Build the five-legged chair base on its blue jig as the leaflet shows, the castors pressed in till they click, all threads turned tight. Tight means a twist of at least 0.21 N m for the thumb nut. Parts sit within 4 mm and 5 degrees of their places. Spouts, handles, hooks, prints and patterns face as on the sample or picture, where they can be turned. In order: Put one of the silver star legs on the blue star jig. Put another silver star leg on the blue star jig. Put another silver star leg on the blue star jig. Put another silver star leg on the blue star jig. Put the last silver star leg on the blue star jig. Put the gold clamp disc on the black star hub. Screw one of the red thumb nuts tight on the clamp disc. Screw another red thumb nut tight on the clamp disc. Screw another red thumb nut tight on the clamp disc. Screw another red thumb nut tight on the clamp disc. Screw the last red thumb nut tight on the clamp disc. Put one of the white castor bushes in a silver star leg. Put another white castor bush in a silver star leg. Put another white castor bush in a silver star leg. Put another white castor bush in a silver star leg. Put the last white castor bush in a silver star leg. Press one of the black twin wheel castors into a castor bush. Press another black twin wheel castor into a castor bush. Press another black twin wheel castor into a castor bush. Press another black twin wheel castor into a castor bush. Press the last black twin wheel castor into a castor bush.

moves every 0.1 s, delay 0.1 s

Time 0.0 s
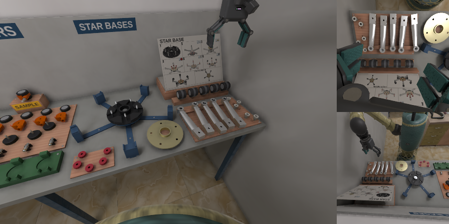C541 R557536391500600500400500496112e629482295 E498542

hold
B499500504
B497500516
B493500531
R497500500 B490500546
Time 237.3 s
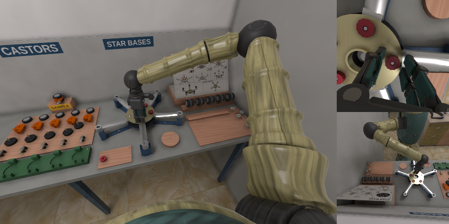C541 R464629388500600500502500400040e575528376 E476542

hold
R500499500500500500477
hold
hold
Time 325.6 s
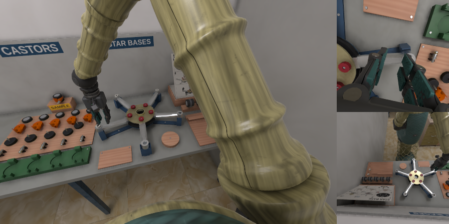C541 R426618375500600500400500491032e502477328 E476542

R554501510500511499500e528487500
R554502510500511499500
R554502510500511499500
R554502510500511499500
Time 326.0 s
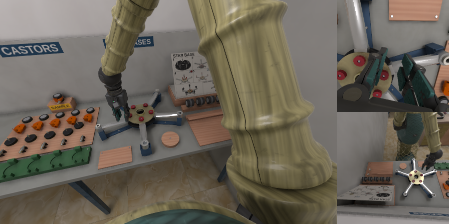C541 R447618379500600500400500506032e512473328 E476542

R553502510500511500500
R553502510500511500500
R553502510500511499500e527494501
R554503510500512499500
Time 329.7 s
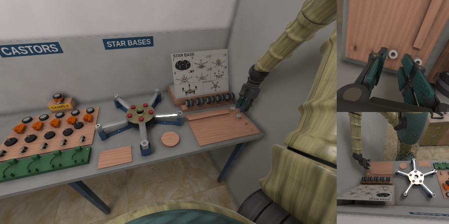C541 R615629411500600499475501597032e596480335 E476542

hold
R499507500
R499515500
R500523501
R500527501
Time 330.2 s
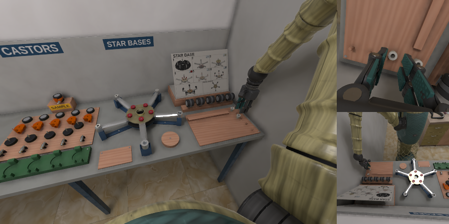C541 R615633411500600499475501597032e596482337 E476542

R500523500e507514510
R499516499
R499507499501501500500
hold
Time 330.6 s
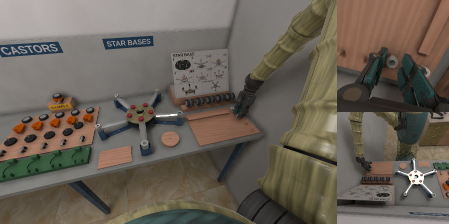C541 R615643411500600499476501597032e598488342 E476542

hold
R500499500500500500479
hold
hold
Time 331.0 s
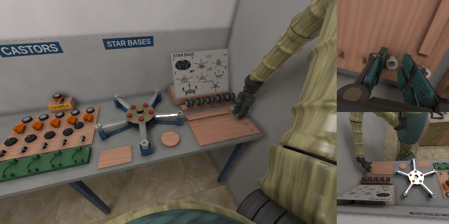C541 R615643411500600500476500597029e598488342 E476542

hold
R500497499
R500489499
R497480498500499500500
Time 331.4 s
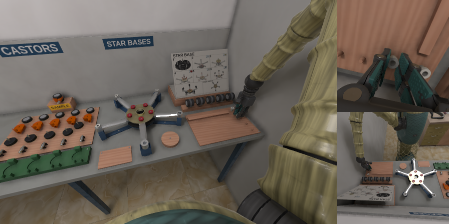C541 R615642411500600500476500597020e598487341 E476542

R484474493500496500500
R469474487500492500500
R458479482500488500500
R453485480499486500500e482480485
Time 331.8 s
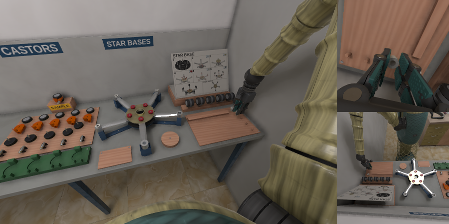C541 R606632407500600500468500595020e591478334 E476542

R451488480499485500500e483482486
R451490479500484500500
R451491479500485501500
R450490479499485501500
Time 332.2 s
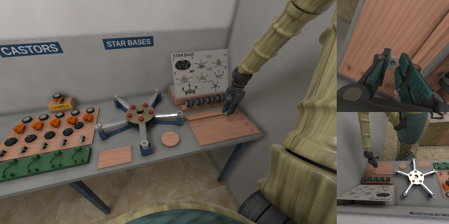C541 R587628399501600500449500586020e584472329 E476542

R450491479499484500500
R451491479500485500500e484488488
R451491479500485501500e487489488
R451490479499485501500e484490488
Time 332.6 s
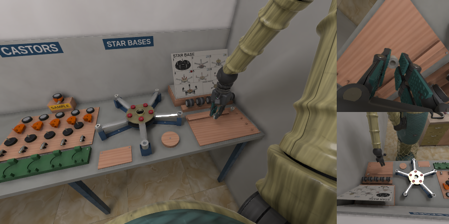C541 R566624390501600500430501572020e575465324 E476542

R450491479499484501500
R450491479500485501500
R450491479500485501500
R451491479499485501500
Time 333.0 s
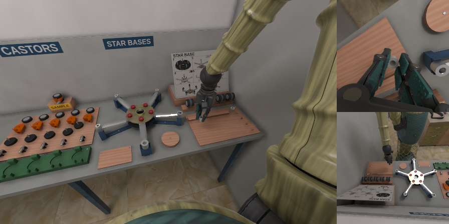C541 R541619379501600500414501551020e562460318 E476542

R451491480499485501500e487494492
R451491480500484501500e488495493
R450491480500484501500e487496493
R450491480499485501500e485497494
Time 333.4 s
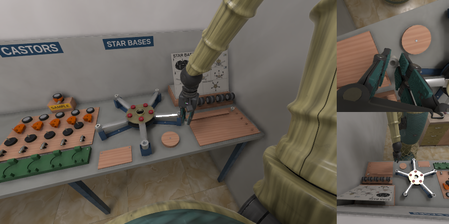C541 R522616371501600500405501531020e556458315 E476542

R450491479499485501500e485497495
R450491479499485501500e485498496
R450491480500485501500e485499498
R451492480500485501500e485501499
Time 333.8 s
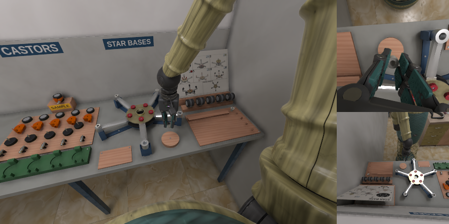C541 R501612362501600500400501509020e547456311 E476542

R452495480499485501500
R455498482499485501500
R467501488500487501500
R479504492500490501500
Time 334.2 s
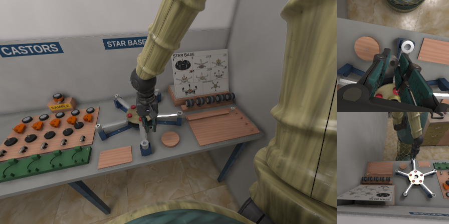C541 R480610353501600500401501485020e538456311 E476542

R490504496499495501500
hold
hold
hold
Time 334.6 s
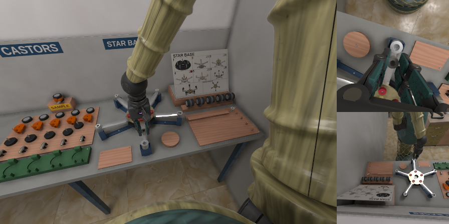C541 R475611351501600500403501476020e536457313 E476542

hold
hold
hold
R500501500
hold
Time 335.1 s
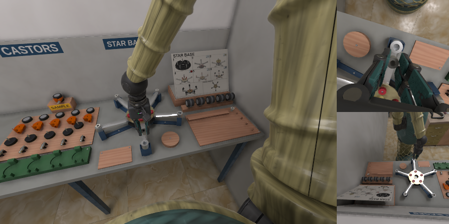C541 R475611351501600500403500476020e536457313 E476542

R500500500
hold
hold
R499508495
R499516490
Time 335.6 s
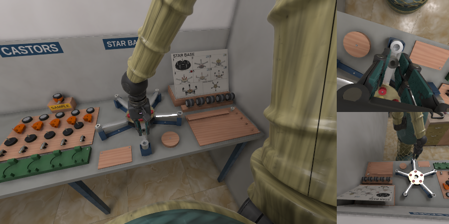C541 R475611351500600500403500476020e536457313 E476542

R498520489
R499520491
R500515495
R500510498
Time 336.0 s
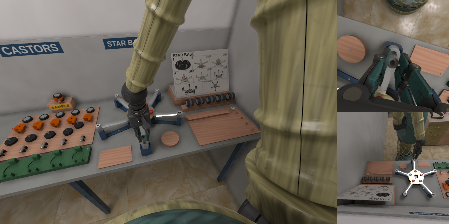C541 R474620347501600500403501476020e527460315 E476542

R500510499e494505507
R500510500e494505507
R500507500e495503504
Re496503503
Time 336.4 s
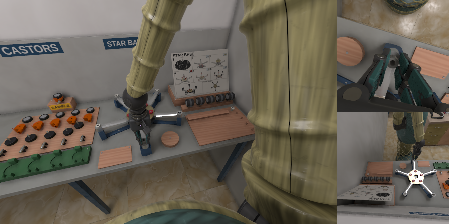C541 R474623346500600500403500476020e525461317 E476542

hold
hold
R500509500
R500513500
R500516501
